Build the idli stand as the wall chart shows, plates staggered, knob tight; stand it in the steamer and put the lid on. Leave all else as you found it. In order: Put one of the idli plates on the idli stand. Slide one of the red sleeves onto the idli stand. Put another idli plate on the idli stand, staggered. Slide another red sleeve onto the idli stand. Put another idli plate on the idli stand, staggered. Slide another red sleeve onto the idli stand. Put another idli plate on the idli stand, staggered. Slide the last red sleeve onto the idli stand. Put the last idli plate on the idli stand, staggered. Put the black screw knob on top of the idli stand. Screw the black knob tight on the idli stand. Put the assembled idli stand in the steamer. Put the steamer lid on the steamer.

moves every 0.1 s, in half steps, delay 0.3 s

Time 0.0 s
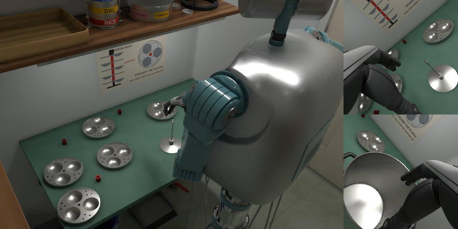C538 R596706567500600500427500568096t515488623i521606624m504606625e675633521 L521700501500600500573500431096t515512623i521394624m504394625e526677417

hold
R500492500
R500480500
R495460496
R487438489
R474426478
R459422468
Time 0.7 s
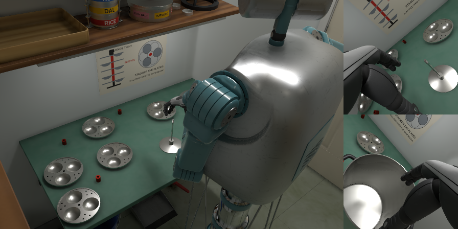C538 R595701566500600500427500568096t515488623i521606624m504606625e676631521 L521700501500600500573500431096t515512623i521394624m504394625e526677417

R460434470
R468452477
R483472487
R494490494
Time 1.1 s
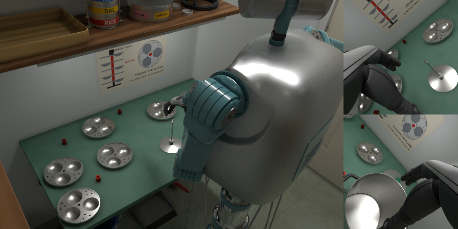C538 R588686561500600500427500568096t515488623i521606624m504606625e676628524 L521700501500600500573500431096t515512623i521394624m504394625e526677417

hold
hold
hold
L501500502
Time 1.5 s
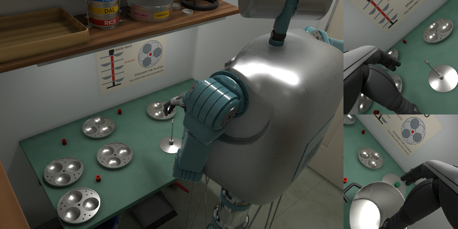C538 R586682559500600500427500568096t515488623i521606624m504606625e675628525 L521700501500600500573500431096t515512623i521394624m504394625e526677417

L503500510503504501500e489498504
L509502523506510503500e470494508
L513506534509514504500e452490514
R498500501 L516512539511518503500e438484517
L510522538510522501500e424476521
L500534532507522500500e411466521
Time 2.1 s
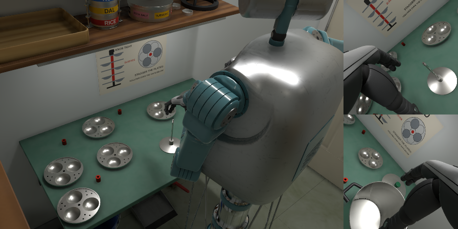C538 R586682559500600500427500568096t515488623i521606624m504606625e675628525 L522701505499600503569503428096t515512623i521394624m504394625e521676419

L482548522503518501500e404454521
L458558508499512498500e401444520
L431562496494504497500e402436515
L401560485491494496500e409430511
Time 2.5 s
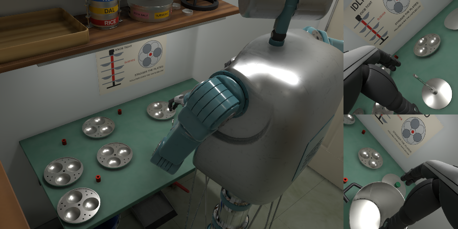C538 R586682559500600500427500568096t515488623i521606624m504606625e675628526 L524707513498600509558509419096t515512623i521394624m504394625e503669424

L380550477491486496500e415426505
L372536470492482498500e427426501
L374522469493478500500e441432497
L386510471495478499500e455442494
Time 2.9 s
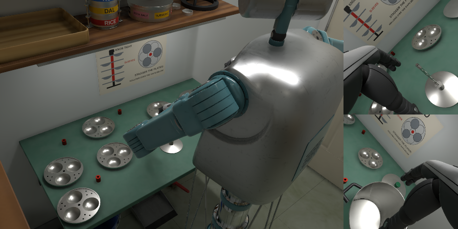C538 R586682559500600500427500568096t515488623i521606624m504606625e675628526 L507720511499600505558504418096t515512623i521394624m504394625e483655426

L410502476497482499500e466456494
L440498484500488500500e478470494
L470498492500494500500e489486497
hold
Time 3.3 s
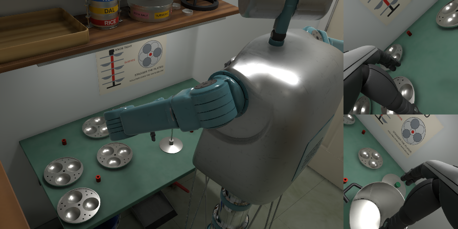C538 R586682559500600500427500568096t515488623i521606624m504606625e675628526 L481724504500600500570500428096t515512623i521394624m504394625e473642425

hold
hold
hold
hold
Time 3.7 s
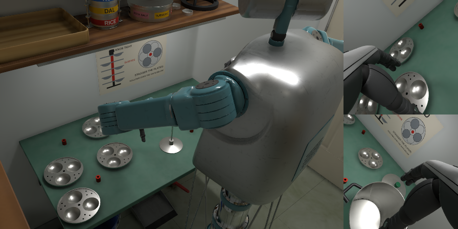C538 R586682559500600500427500568096t515488623i521606624m504606625e675628526 L475724503500600500573500431096t515512623i521394624m504394625e471640425

R500502500
R498504501498502501500
R496508500497504502500
R493514500495506503500
R490520499493508504500e493520500
R487526498491510505500e491530496
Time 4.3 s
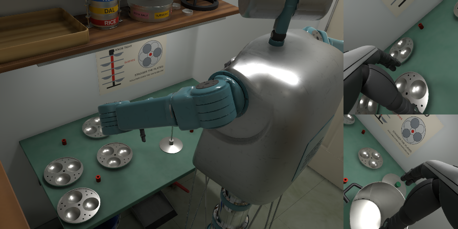C538 R585683559499600499428500569096t515488623i521606624m504606625e674628526 L475724503500600500573500431096t515512623i521394624m504394625e471640425

R484530496490510506500e486532496
R476532495488510507500e482534501
R470536492486510508500
R462540487486510508500
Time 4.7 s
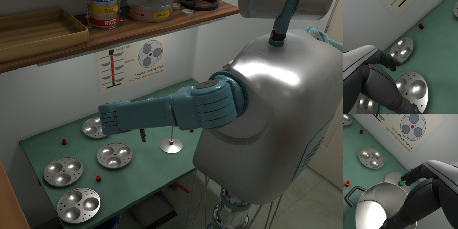C538 R582688558496600493433503574096t515488623i521606624m504606625e672633526 L475724503500600500573500431096t515512623i521394624m504394625e471640425

R454542485486510508500e466540508
R447542480485508506500e459540512
R439540475485506506500e452540516
R431540473485502506500e446538519
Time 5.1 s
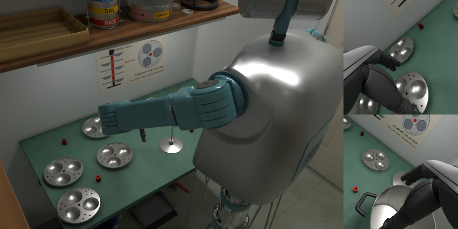C538 R574697555489598483438507578096t515488623i521606624m504606625e666642527 L475724503500600500573500431096t515512623i521394624m504394625e471640425

R427538470487500505500e441532522
R424534468490498503500e436526525 L500500500
R423530466494496501500e433522527
R425526467496494500500e430514531
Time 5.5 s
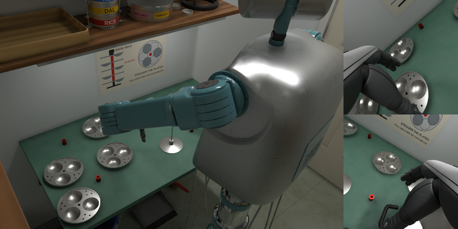C538 R559706549485595472440513579096t515488623i521606624m504606625e654650532 L475724503500600500573500431096t515512623i521394624m504394625e471640425

R427522470499492498500e428506532
R431518473502492499500e428500532
R437516479505492497500e428492532
R444514486509490495500e430486531
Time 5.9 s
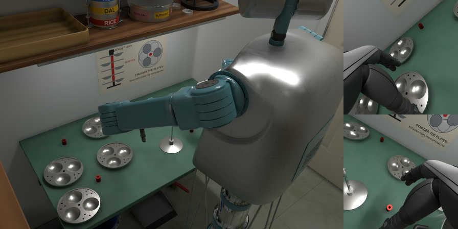C538 R543711542487594469437516576096t515488623i521606624m504606625e638653538 L475724503500600500573500431096t515512623i521394624m504394625e472640425

R451510496513490495500e432478530
R458506503515492494500e438474529
R463504512518492494500e443472526
R468502516518492494500e448470523
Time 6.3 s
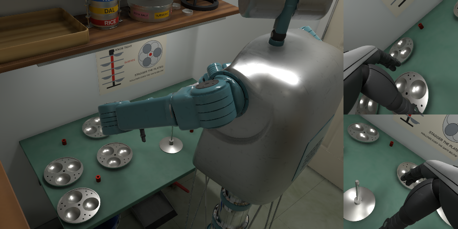C538 R531715539492596474432513572096t515488623i521606624m504606625e623651545 L475724503500600500573500431096t515512623i521394624m504394625e472640425

R475498521518494494500e454468520
R480496525516496495500e461468516
R484496528516496495500e466470513
R487496526514498496500e472474512
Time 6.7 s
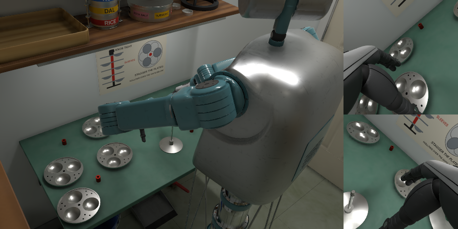C538 R524715543497599487429507570096t515488623i521606624m504606625e612644550 L475724503500600500573500431096t515512623i521394624m504394625e471640425

R490496522512498497500e480480509
R493494516509498499500e485486506
R495496512e490490503
R499498505502500499500
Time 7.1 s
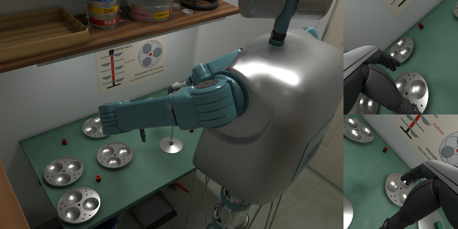C538 R521714549500600497427502569096t515488623i521606624m504606625e605639552 L475724503500600500573500431096t515512623i521394624m504394625e472640425

hold
hold
hold
hold
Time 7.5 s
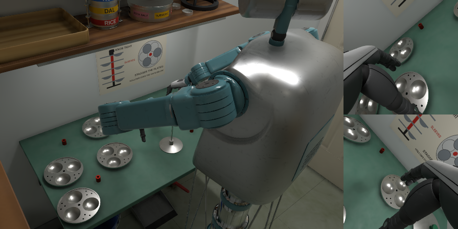C538 R520714551500600500427500569096t515488623i521606624m504606625e604637553 L475724503500600500573500431096t515512623i521394624m504394625e471640425

hold
Re502504503 Le497504499
L500498500
R500498500e503508505 Le492508498
Re504510507 Le489510497
Re504514507 Le489512497
Re502512508 Le489510497
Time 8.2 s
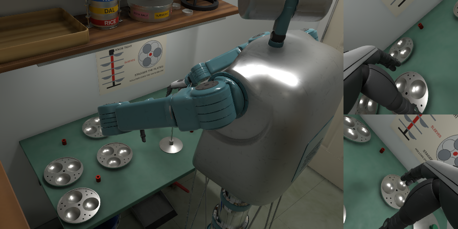C538 R520714551500600500427500569096t515488623i521606624m504606625e604638553 L475723503500600500572500431096t515512623i521394624m504394625e471641424

Re503514510 Le489512497
Re503516510 Le487514498
Re503518510 Le486516496
Re503520510 Le486518496
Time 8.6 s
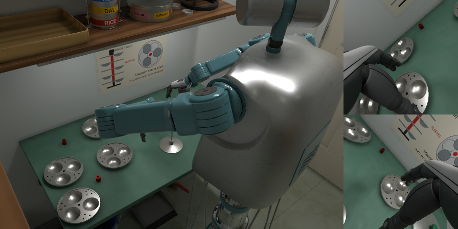C538 R521713551500600500427500569096t515488623i521606624m504606625e605641555 L475724503500600500573500431096t515512623i521394624m504394625e468644424

Re504522511 Le485518497
Re503522512 L500498500e485520497
R500498500e503522512 Le485522497
Re503522512 Le486522499
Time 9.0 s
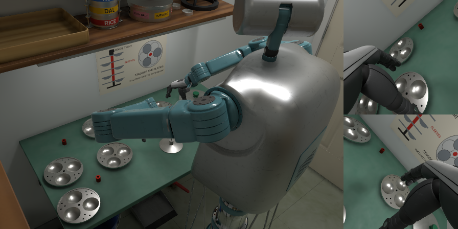C538 R521714551500600500427500569096t515488623i521606624m504606625e606646557 L475723503500600500573500431096t515512623i521394624m504394625e465648423

Re502524511 Le486522499
Re502524511 Le486522499
Re500524512 Le487522501
Re500526512 Le487522501
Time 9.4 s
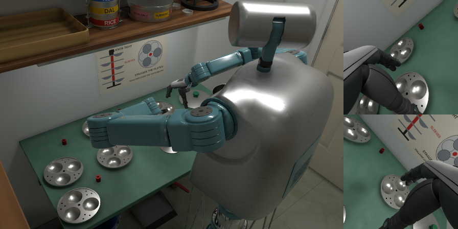C538 R521713551500600500427500569096t515488623i521606624m504606625e607651560 L475723503500600500573500431096t515512623i521394624m504394625e462653423

Re499526510 Le487524501
Re497524511 Le487522501
Re497524511 Le488522503
Re497524511 Le488522503
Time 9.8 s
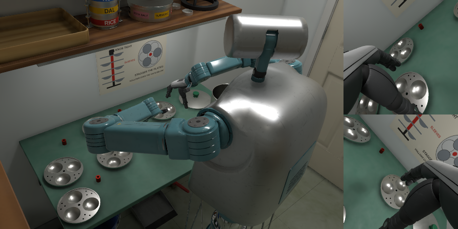C538 R521713551500600500427500569096t515488623i521606624m504606625e607656562 L475723503500600500573500431096t515512623i521394624m504394625e459658423

Re497524511 Le488522503
Re494524510 Le488522503
Re494524510 Le489522504
Re494524510 Le489522504
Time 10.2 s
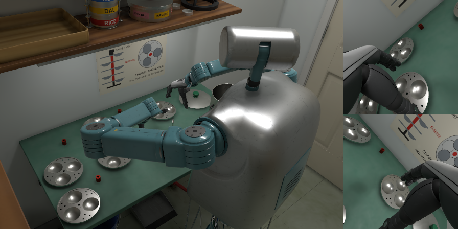C538 R521713551500600500427500569096t515488623i521606624m504606625e606661564 L475723503500600500572500431096t515512623i521394624m504394625e456663423

Re494524510 L500502500e487522505
Re493524511 Le488524507
R500502500e493524511 Le488524507
Re493524511 Le488522507
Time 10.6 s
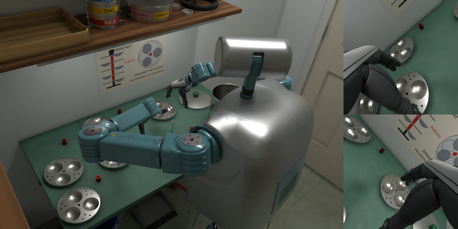C538 R521713551500600500427500569096t515488623i521606624m504606625e605667567 L475723503500600500573500431096t515512623i521394624m504394625e453667424

Re493520508 L500500500e491518508
Re492516507 Le492514507
Re494514506 Le494512506
hold
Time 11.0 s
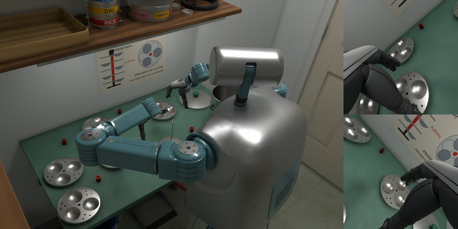C538 R521714551500600500427500569096t515488623i521606624m504606625e604672569 L475723503500600500573500431096t515512623i521394624m504394625e451672425

R498502501e496510505 L500502500e498510504
Re496510505 Le498510504
hold
hold
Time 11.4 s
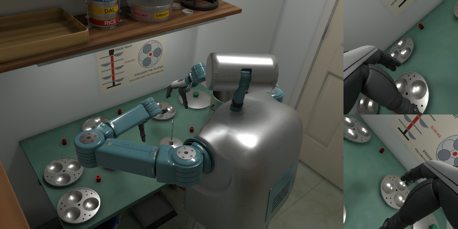C538 R521713551500600500427500569096t515488623i521606624m504606625e603674570 L475723503500600500573500431096t515512623i521394624m504394625e450674426

hold
hold
hold
hold
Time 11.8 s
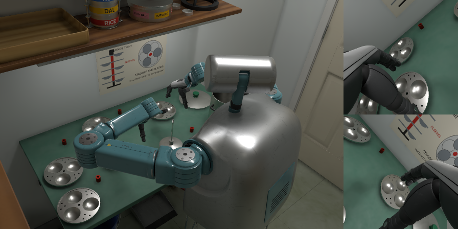C538 R521713551500600500427500569096t515488623i521606624m504606625e602675570 L475723503500600500573500431096t515512623i521394624m504394625e449675426

hold
R487508501t500504501i500497501m500496500 L486506508t500497501i500503501m500504500
R468516505499500503500t500509501i500491501m500491500 L468514516501502497500t500491501i500509501m500509500
R446526510498500504500t500511501i500489501m500488500 L446522526504504495500t500489501i500511501m500512500
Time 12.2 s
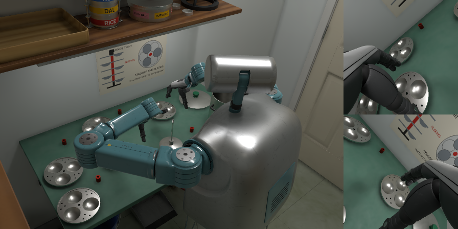C538 R521714551500600500427500569096t515488623i521606624m504606625e602675570 L475723503500600500573500431096t515512623i521394624m504394625e449675426

R428534511498502504500t500512500i500488500m500488500 L429528536506504494500t500488500i500512500m500512500
R417540513496502505500t500505501i500499500m500499500 L418532542504506495500t500496500i500501500m500501500
R413542513496502505500t500518501i500490501m500494500 L415532544504506495500t500482501i500510501m500506500
R412542516496502505500t500503500i500497500m500496500 L415532544506506494500t500497500i500503500m500504500e500512504
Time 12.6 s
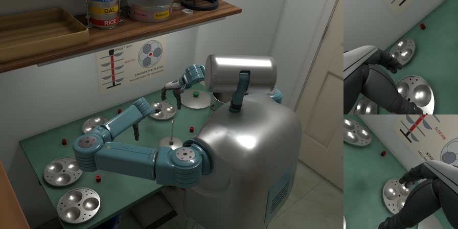C538 R510719553498600498428500569080t515499624i521594626m504595625e594678569 L465728508503600502571499430080t515501624i521406626m504406625e449678423

R411542514496500505500t500514499i500490500m500494500e438520480 L413534545506506494500t500485500i500510500m500506500e503512512
R410542515497500506500t500494499i500503499m500499500e438518476 L413534545507508496500t500505499i500497499m500501500e507514524
R411540517497502506500i500502500e436518470 L415532544507508496500i500498500
R413542513495502507500e435520464 L417532543506506494500
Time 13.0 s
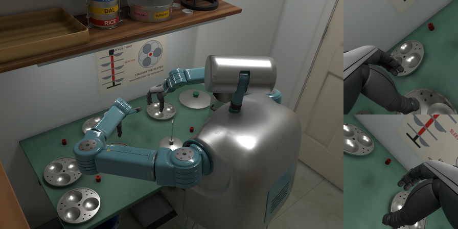C538 R491728556496600494428501570063t515510625i521587626m504589625e580683565 L446735518507600505568498426064t515491625i521413626m504411625e449681425

R411542514497502506500i500501500 L421530543506506494500i500499500
R414542515497502506500t500499500 L441524534505504497500
R420538514497502506500 L462518522504502500500
R439528510 L481508511
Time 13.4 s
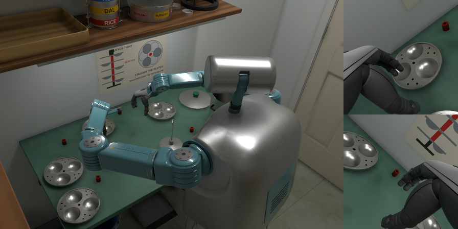C538 R471737559492599491429501570070t515505624i521589626m504590625e566687557 L428741528512599508564499423069t515495624i521411626m504411625e453684434

R460518507499500503500
R481508504499500503500 L501500502500500500500
R494502501
R498500501
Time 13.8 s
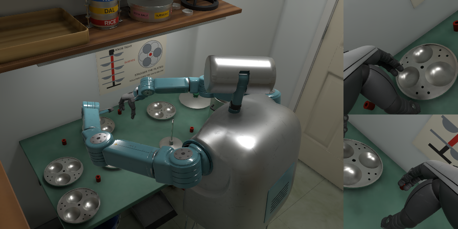C538 R458743561490599489429501571070t515504625i521589626m504590625e554689547 L423744531512599510563500422070t515495624i521411626m504411625e455686438

hold
hold
B496505498
B488514494
L500498496 B480523489
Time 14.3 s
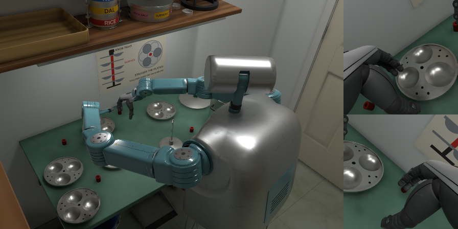C538 R457743561489599489430500571070t515504625i521589626m504590625e553689547 L423744531512599510563500422070t515495624i521411626m504411625e455686439

B473532486
B468539483
B464544481
B461546479
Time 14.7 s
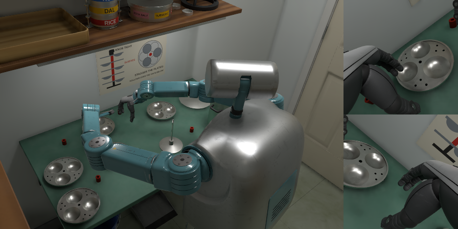C538 R460743552489599489432500573070t515504625i521589626m504590625e556689535 L426743523512599509561500420070t515495624i521411626m504411625e455686430

B460547479
B462546479
B465543481
B469538483
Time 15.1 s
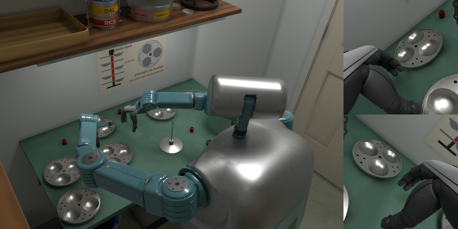C538 R466743533488599490436500577070t515504625i521589626m504590625e560689510 L429743506513599508555500417070t515495624i521411626m504411625e453686411

B474530486
B481522490
B489513494
hold
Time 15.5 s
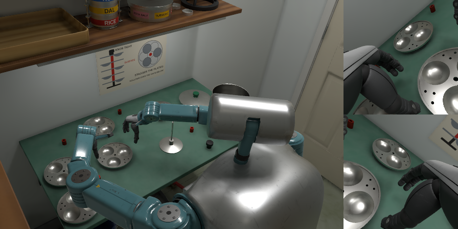C538 R470743516488599491441500580070t515504625i521589626m504590625e563689488 L432743491514599508551500414070t515495624i521411626m504411625e450686396

hold
hold
hold
hold
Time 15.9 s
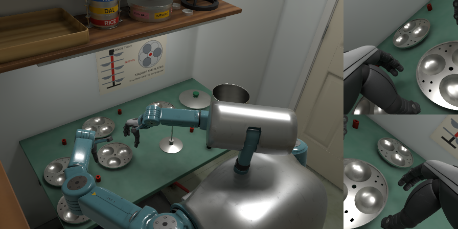C538 R470744514488599491442500581070t515504625i521589626m504590625e563689484 L432744489514599508550500413070t515495624i521411626m504411625e449686393

hold
hold
R501510502 L502510503
R501522502 L506520506
R500536504 L507536508
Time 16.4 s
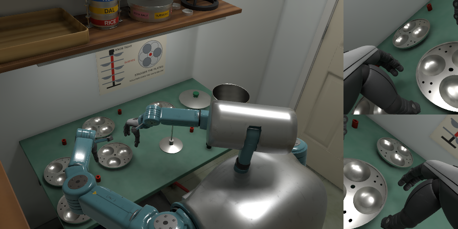C538 R470743514488599491442500581070t515504625i521589626m504590625e563689484 L432743489514599508550500413070t515495624i521411626m504411625e449686393

R499544503 L507544508
R497544499 L507544508
R495536499 L506536506
R493524495 L507524505
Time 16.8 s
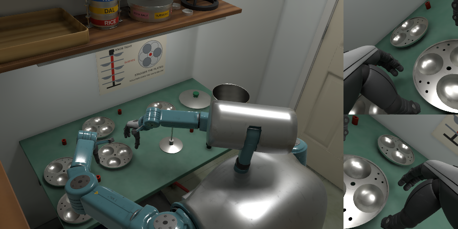C538 R470749514488599491442500581070t515504625i521589626m504590625e562693482 L433749490514599508550500413070t515495624i521411626m504411625e452689395

R493514495 L507514505
R489506493 L511504507
R490502494 L510502506
R493498495 L507500505
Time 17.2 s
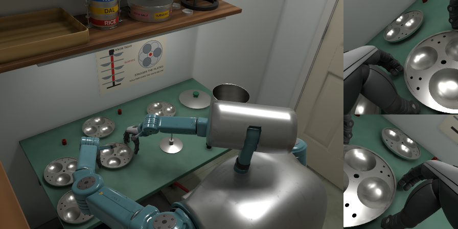C538 R469756514488599491441500581070t515504625i521589626m504590625e559695479 L435756491514599508550500413070t515495624i521411626m504411625e455692397

R493498495 L507500505
Li501501500
Rm500499500
Rt503507500i501496500m500498500
